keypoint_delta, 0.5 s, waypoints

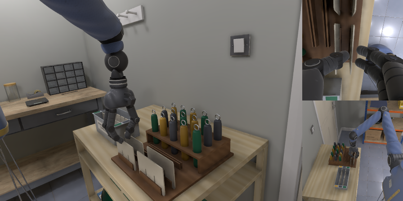R -133 302 614, -5 100 -4, -80 -7 -60, 13, tips 0 -19 177, 15 17 178, -15 17 178. Base. Camera 432, -3 28 96, 100 10 0

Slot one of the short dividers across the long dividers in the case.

R500521500504500504497500498t500501500i500500500m500500500
